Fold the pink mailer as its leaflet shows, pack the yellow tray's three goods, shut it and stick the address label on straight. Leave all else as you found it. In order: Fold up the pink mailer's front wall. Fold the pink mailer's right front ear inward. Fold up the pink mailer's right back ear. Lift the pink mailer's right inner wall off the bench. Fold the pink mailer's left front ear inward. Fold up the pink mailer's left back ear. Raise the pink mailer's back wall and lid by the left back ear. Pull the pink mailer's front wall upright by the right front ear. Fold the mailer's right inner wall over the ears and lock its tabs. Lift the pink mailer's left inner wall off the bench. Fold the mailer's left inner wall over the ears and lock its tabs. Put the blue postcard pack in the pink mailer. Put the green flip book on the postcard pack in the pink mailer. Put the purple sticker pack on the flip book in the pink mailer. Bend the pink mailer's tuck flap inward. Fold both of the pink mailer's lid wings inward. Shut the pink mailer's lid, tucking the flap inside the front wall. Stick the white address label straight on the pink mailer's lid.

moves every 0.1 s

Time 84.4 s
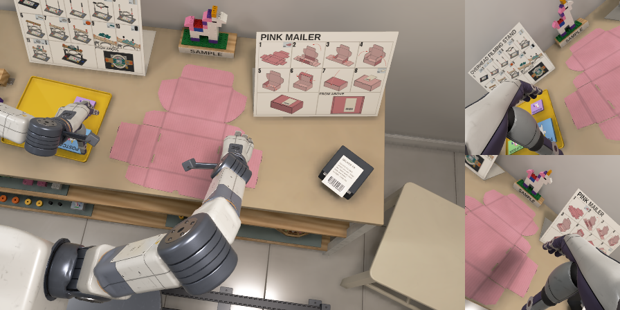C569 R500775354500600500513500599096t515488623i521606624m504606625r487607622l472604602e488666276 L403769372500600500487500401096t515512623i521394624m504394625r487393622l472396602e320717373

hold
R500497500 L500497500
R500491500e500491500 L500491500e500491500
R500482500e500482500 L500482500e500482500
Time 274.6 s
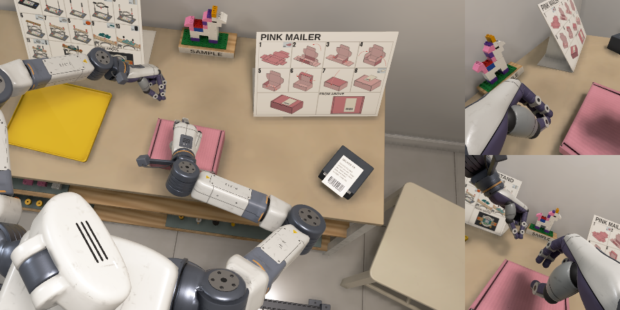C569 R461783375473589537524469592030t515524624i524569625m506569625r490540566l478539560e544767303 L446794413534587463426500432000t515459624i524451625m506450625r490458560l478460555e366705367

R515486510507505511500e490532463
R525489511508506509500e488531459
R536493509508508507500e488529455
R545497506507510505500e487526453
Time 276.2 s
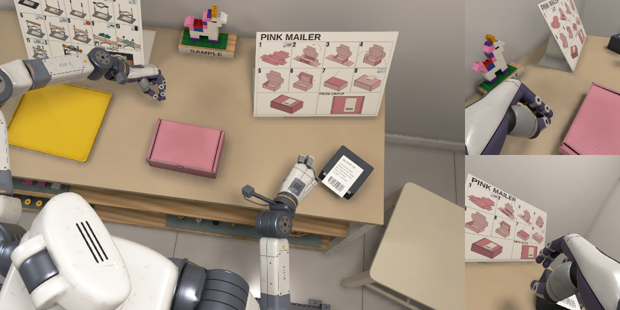C569 R551791353521578559556441559030t515524624i524569625m506569625r490540566l478539560e526785228 L446794413534587463426500432000t515459624i524451625m506450625r490458560l478460555e366705367

R539502464495507488500
R532500468496506489500e492491477
R526499474496505491500e492493482
R519499480497503493500e494495488
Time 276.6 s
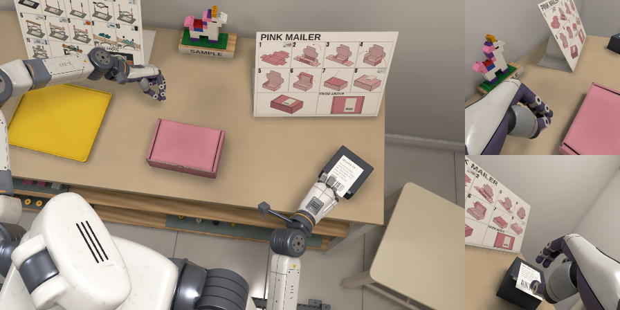C569 R566791339537577552551437558030t515524624i524569625m506569625r490540566l478539560e524781218 L446794413534587463426500432000t515459624i524451625m506450625r490458560l478460555e366705367

R512499487497502495500
R506500493
hold
hold
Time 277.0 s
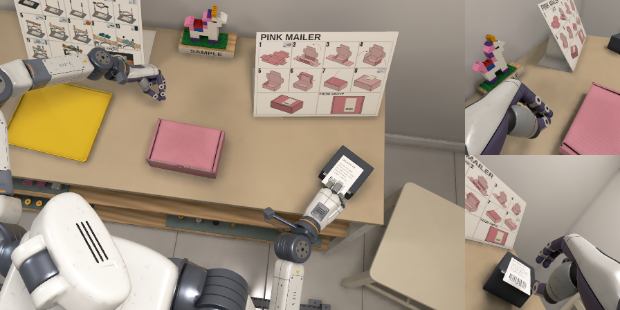C569 R569791335541577549549436559030t515524624i524569625m506569625r490540566l478539560e523779216 L446794413534587463426500432000t515459624i524451625m506450625r490458560l478460555e366705367

hold
R500500500
hold
L502500500
L506500501501499499500
L513500502503498497500
L520499503504497495500e504506501
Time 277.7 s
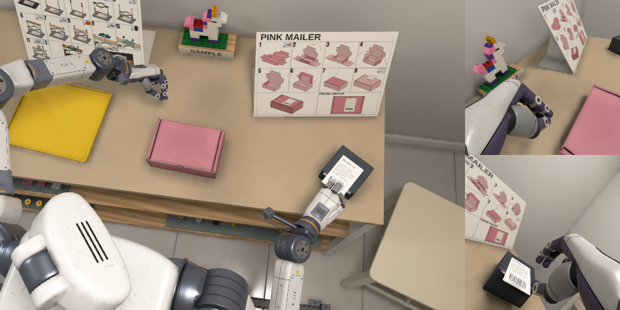C569 R569791335541577549549436559030t515524624i524569625m506569625r490540566l478539560e523779216 L448794413536587465427502431000t515459624i524451625m506450625r490458560l478460555e366706367

L526499505505495494500e506510502
L531498507507493493500e508511502
L535498507508491493500e506516502
L536497508509490493500e506519501
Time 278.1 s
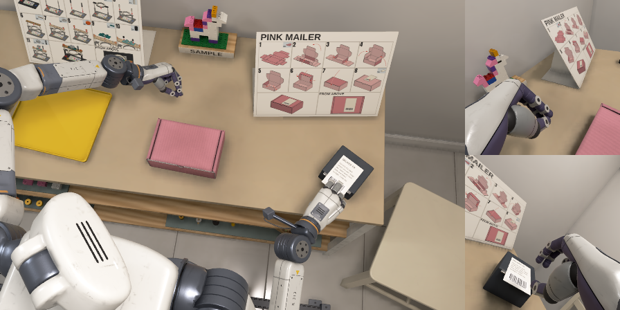C569 R569791335541577549549436559030t515524624i524569625m506569625r490540566l478539560e523780216 L461793416546586476434515426000t515458624i524451625m506450625r490458560l478460555e369711368

L535497509510489494500
L532497510510488497500
L527496511510488500500e506528499
L520496511510489503500e503529497
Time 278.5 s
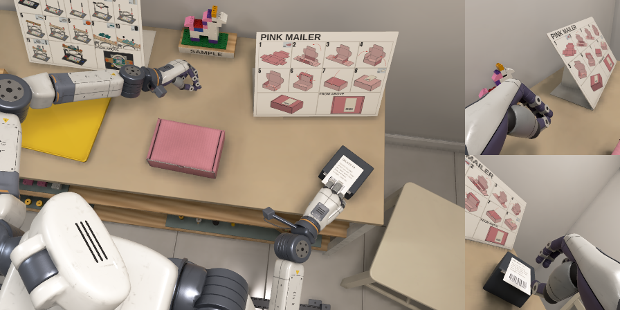C569 R569791335541577549549436559030t515524624i524569625m506569625r490540566l478539560e523779216 L474791421552585496448529420000t515458624i524451625m506450625r490458560l478460555e372720368

L510499510508490507500e501530496
R500500500 L502499509506491510500e498529494
L495502505503493513500e498531493
L489505501500496515500e498531492
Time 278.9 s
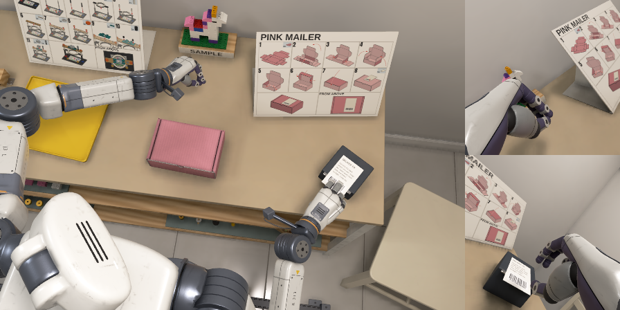C569 R569791335541577549549436559030t515524624i524569625m506569625r490540566l478539560e523779216 L475791425540591509454529416000t515459624i524451625m506450625r490458560l478460555e373732366

L484508497496500516500e498529491
L481509491493503516500e497528490
L478509486491507516500e497527489
L477508481489511514500e496526489
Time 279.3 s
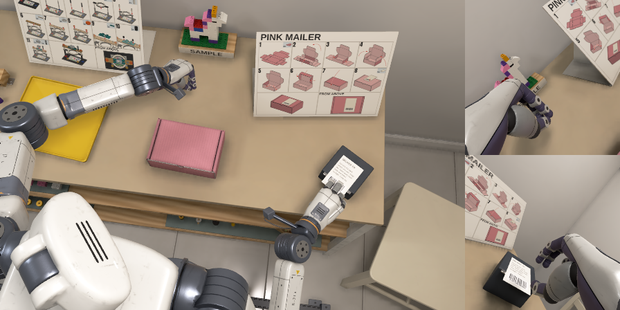C569 R569791335541577549549436559030t515524624i524569625m506569625r490540566l478539560e523779216 L467795421519598500447510416000t515459624i524451625m506450625r490458560l478460555e371743362

L475507477488514512500e496525488
L475505475487517510500e496524487
L475502474488519507500e497521488
L476501475488520504500e496520488
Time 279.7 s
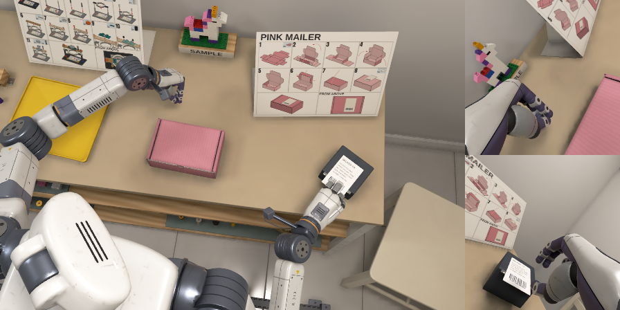C569 R569791335541577549549436559030t515524624i524569625m506569625r490540566l478539560e523779216 L457797411503598480430488430000t515459624i524451625m506450625r490458560l478460555e370753357

L476499476489520502500e496517489
L477498478490519500500e497516489
L479496481492518498500e497514489
L482496483494516497500e497512491
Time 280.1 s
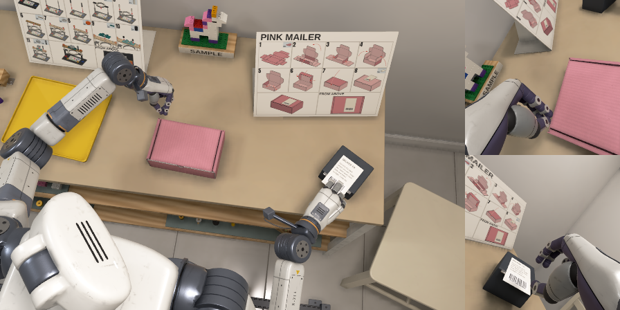C569 R569791335541577549549436559030t515524624i524569625m506569625r490540566l478539560e523779216 L447796401496594467414480453000t515459624i524451625m506450625r490458560l478460555e368760353

L485496486495514497500e497508493
L487497489496511497500e498507494
L491498493497507497500e499505496
L495500496498504499500e500503497
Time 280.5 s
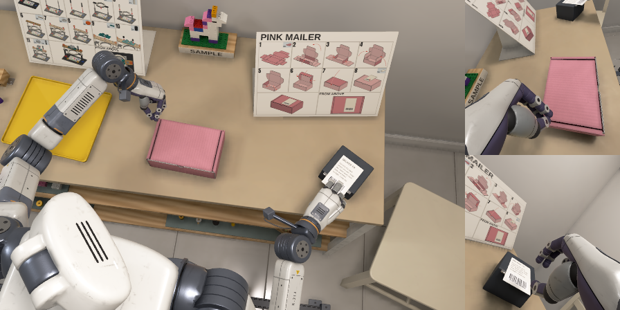C569 R569791335541577549549436559030t515524624i524569625m506569625r490540566l478539560e523779216 L442795396495593463407482468000t515459624i524451625m506450625r490458560l478460555e367763350

L498499499
L500500500500501500500
L500500500
hold
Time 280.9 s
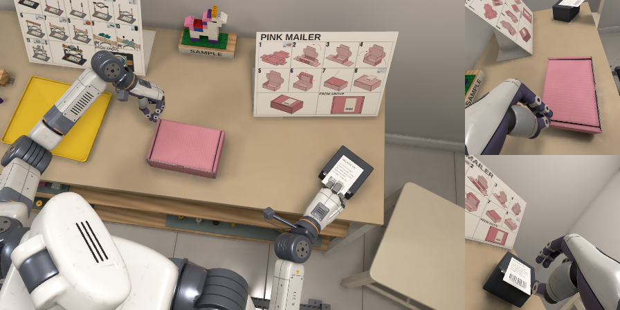C569 R569791335541577549549436559030t515524624i524569625m506569625r490540566l478539560e523779216 L441795396495592462406483470000t515459624i524451625m506450625r490458560l478460555e367763350

hold
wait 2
Re510494497
Re522487495
Re531481494
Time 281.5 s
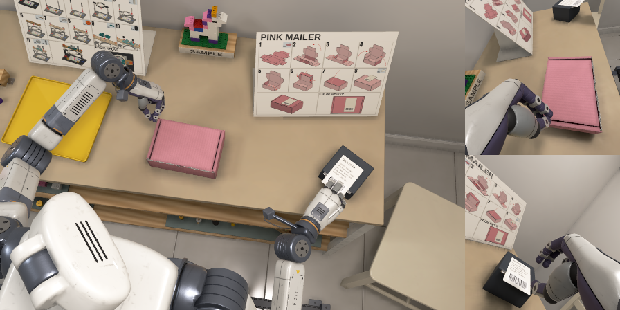C569 R569791335542577549549436559030t515524624i524569625m506569625r490540566l478539560e527777215 L441795396495592462406483470000t515459624i524451625m506450625r490458560l478460555e367763350

Re533478496
Re534476497
Re533475500
Re534474502
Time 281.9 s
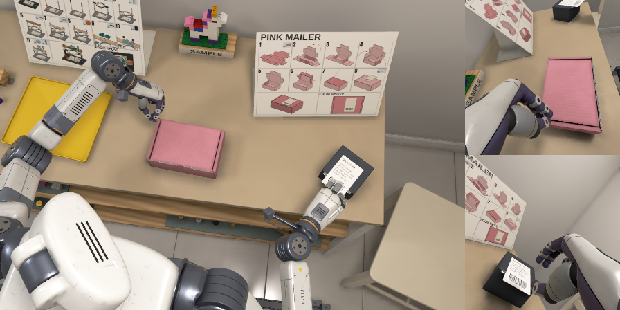C569 R569791335541577549549436559030t515524624i524569625m506569625r490540566l478539560e540768214 L441795396495592462406483470000t515459624i524451625m506450625r490458560l478460555e367763350

R501504500502500498500e521483502
R501514500508501494500e488509498
R500525499512501490500e456532497
R499531499514501488500e445539500
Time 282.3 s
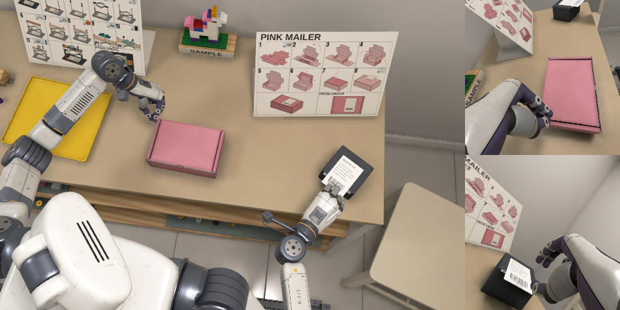C569 R570795336547568555545427552030t515524624i524569625m506569625r490540566l478539560e538769213 L441795396495592462406483470000t515459624i524451625m506450625r490458560l478460555e367763350

R498531500513500488500e459530506
R500530502513500488500
R501525505512499490500
R504516508507499494500
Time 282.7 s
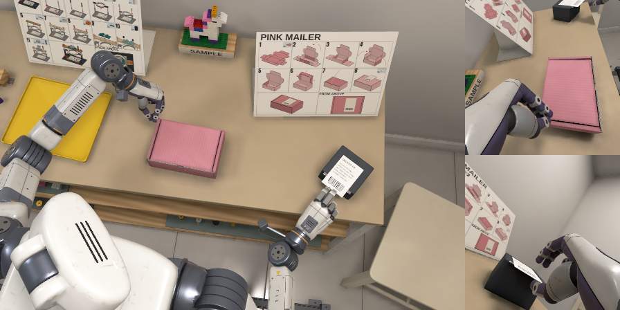C569 R570807337557549566532413537030t515524624i524569625m506569625r490540566l478539560e527779217 L441795396495592462406483470000t515459624i524451625m506450625r490458560l478460555e367763350

R508507510
R510504512
R511503513
R511503513
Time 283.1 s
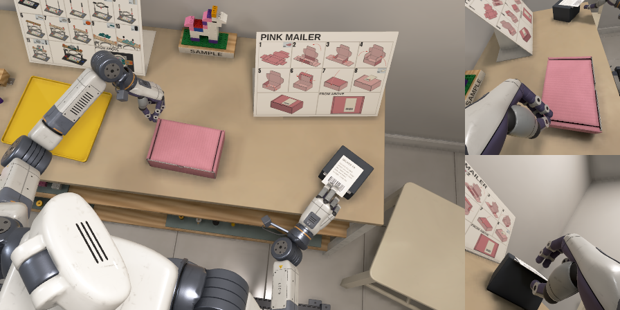C569 R574809341557547567530412536030t515524624i524569625m506569625r490540566l478539560e529781223 L441795396495593462406483470000t515459624i524451625m506450625r490458560l478460555e367763350

R510502511
R506501506
hold
hold
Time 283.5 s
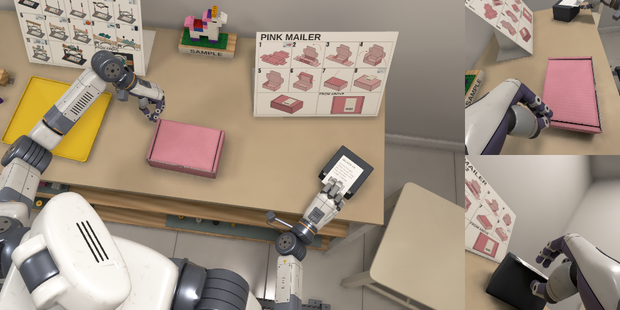C569 R577810344557547567531412536030t515524624i524569625m506569625r490540566l478539560e531782226 L441795396495592462406483470000t515459624i524451625m506450625r490458560l478460555e367763350

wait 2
Rt500505500i500495500m500495500
hold
Ri500495500m500495500
Rt500504500i500495500m500495500
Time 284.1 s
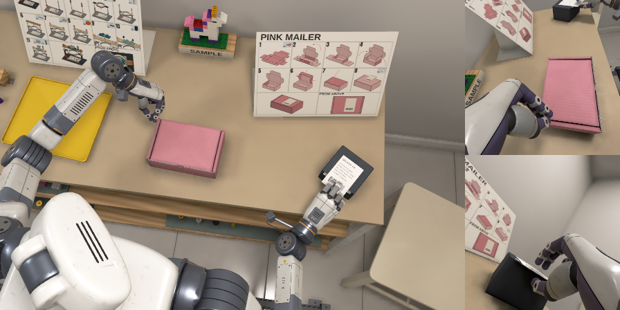C569 R577810344557547567531412536021t515529624i524564625m506564625r490540566l478539560e531782226 L441795396495592462406483470000t515459624i524451625m506450625r490458560l478460555e367763350

Ri500495500m500495500
Rt500504500i500494500m500495500
Rt500504500i500494500m500495500
Rt500504500i500494500m500495500
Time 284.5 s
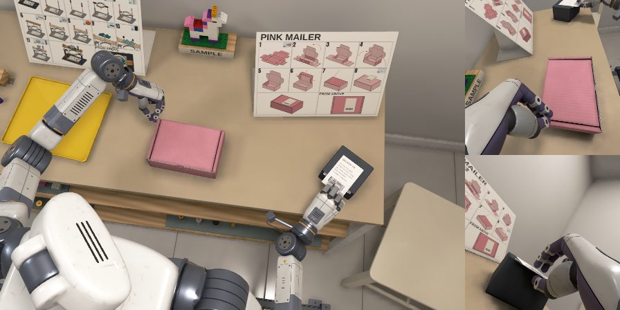C569 R577810344557547567531412536010t515533624i524558626m506558625r490540566l478539560e531782226 L441795396495592462406483470000t515459624i524451625m506450625r490458560l478460555e367763350

Rt500504500i500494500m500495500
Rt500504500i500494500m500495500
Rt500504500m500495500
Rt500505500i499498499
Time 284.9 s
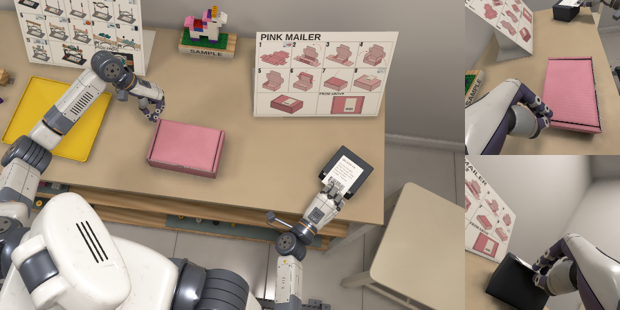C569 R577810344557547567531412536001t515536625i525552626m506553626r490540566l478539560e531782226 L441795396495592462406483470000t515459624i524451625m506450625r490458560l478460555e367763350

Rt501511496i498493497m500495497r500500499l501500499
Rt503526489i496487494m499489493r500500497l501500497
Rt505537479i495482491m498484489
Rr500500497l501500497
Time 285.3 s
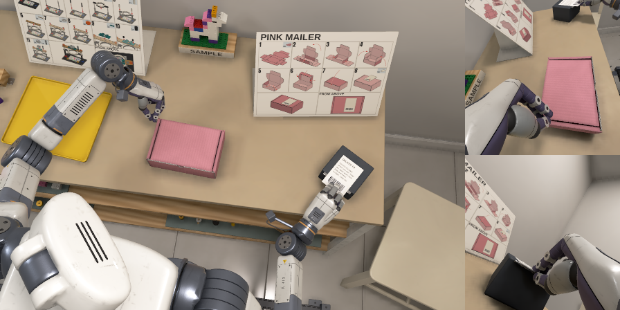C569 R577809344558546567530411535000t515539624i523549625m507551625r490540564l479539557e531782226 L441795396495592462406483470000t515459624i524451625m506450625r490458560l478460555e367763350

R499502499m498484490r500500497l501500497
R496501496t505533482i495481490
R494498493m498483489r500500497l500500498
R491494490r500501497l500500498
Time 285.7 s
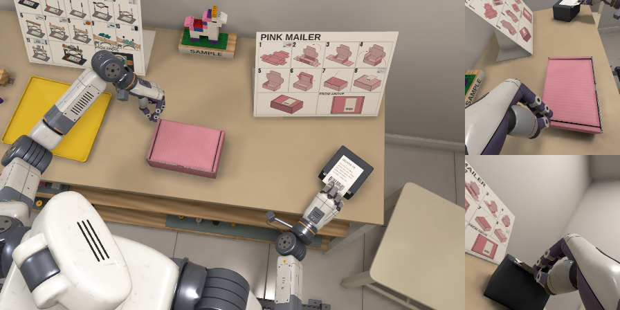C569 R576808344558546567530411535000t515541623i524551626m506551625r490540561l479539555e531781225 L441795396495592462406482470000t515459624i524451625m506450625r490458560l478460555e367763350

R490490488
R491488490r500501497l500501498e492496487
R493486492e492496488
R494480493e493495488
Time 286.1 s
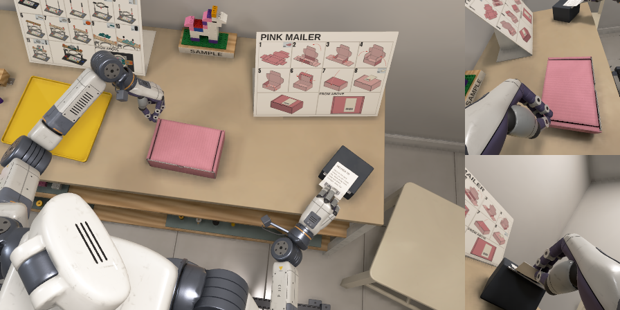C569 R572804339557547567531412536000t515541623i524550625m506551625r490541557l479540552e528780220 L441795396495592462406483470000t515459624i524451625m506450625r490458560l478460555e367763350

R495475494r500501499l500501499e495495488
R495469494
R494469497
R489472500501499500500t505531483r499501499l500501500
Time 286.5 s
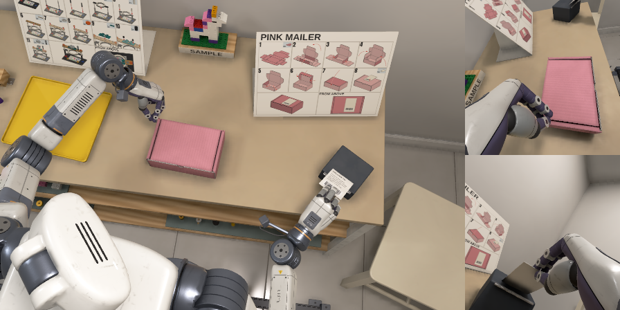C569 R570792337557547567531412536000t515542623i524550625m506551625r490542556l478541551e525778215 L441795395495592462406483470000t515459624i524451625m506450625r490458560l478460555e367763350

R480479505501497500500
R466488512500495500500
R455495518500493500500
R448498521500492500500
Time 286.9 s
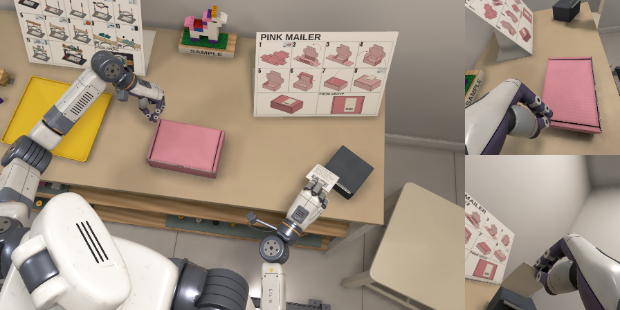C569 R558787341553547570529412537000t515541623i524550625m506551625r489543556l478542551e522780215 L441795396495592462406483470000t515459624i524451625m506450625r490458560l478460555e367763350

R447501522500492500500
R447501522500492500500e488512514
R448501521500492500500
R448501521500492500500
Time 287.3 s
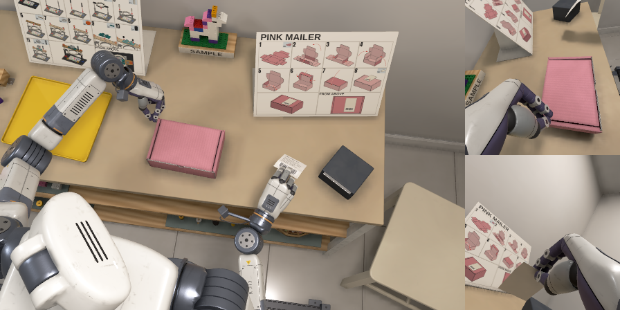C569 R536787350545547576524412540000t515541623i524550625m506551625r489543556l478542551e516785221 L441795396495592462406483470000t515459624i524451625m506450625r490458560l478460555e367763350

R447502521500492500500
R447502522500491500500
R447501522500491500500
R449501521500492500500
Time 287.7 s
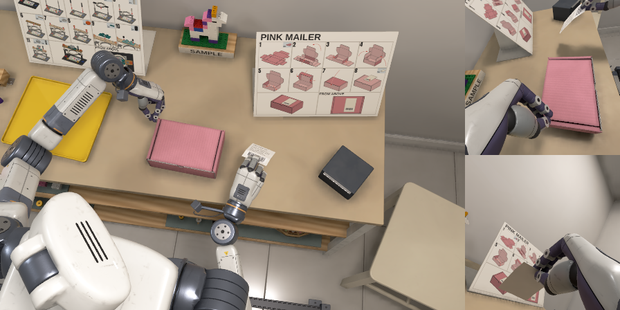C569 R514787359537547580519412543000t515541623i524550625m506551625r489543556l478542551e508790228 L441795396495592462406483470000t515459624i524451625m506450625r490458560l478460555e367763350

R448501521500492500500e494510524
R448501522501492500500e504509529
R448502522500492500500e508508533
R449502521500492501500e506507535
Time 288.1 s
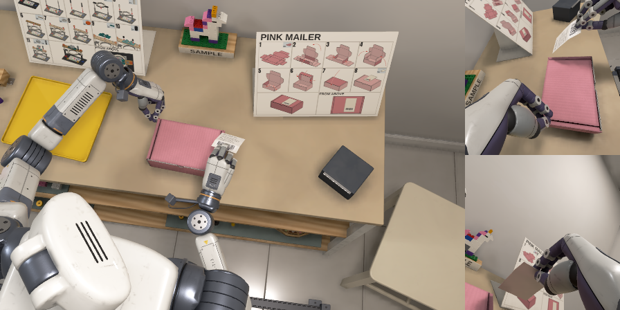C569 R492788368528546584515411544000t515542623i524550625m506551625r489543556l478542551e507794240 L441795396495592462406483470000t515459624i524451625m506450625r490458560l478460555e367763350

R448501521500492501500e504506537
R447501522500491500500e505505542
R455501518500493500500e506503539
R475501510500496500500e505501524
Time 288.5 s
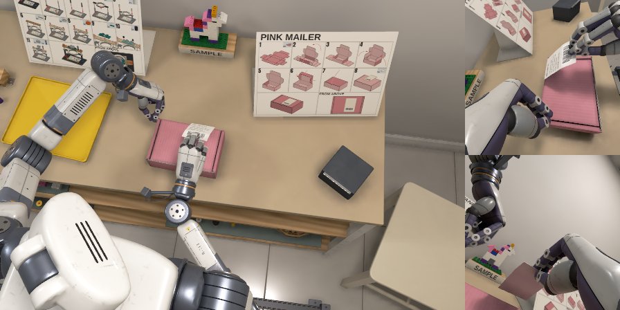C569 R471788376519546587510411545000t515542623i524550625m506551625r489543556l478542551e509796256 L441795396495592462406483470000t515459624i524451625m506450625r490458560l478460555e367763350

R492500503
hold
hold
R501509500 L504501499
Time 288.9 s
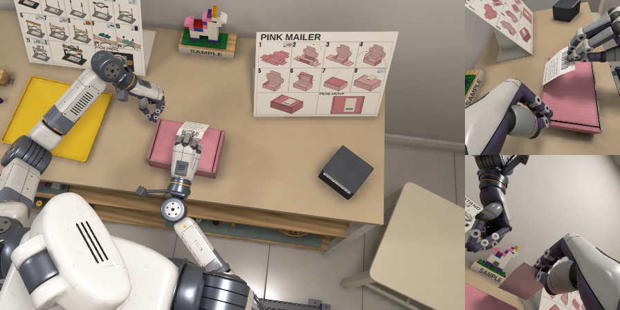C569 R469788376518546587510411545000t515542623i524550625m506551625r489543556l478542551e509796258 L441795396495593462406483470000t515459624i524451625m506450625r490458560l478460555e367763350

R500517500500502500500 L508502497
R499520497 L511503496500499500500
R498517492 L511503496
R498516489 L511503496
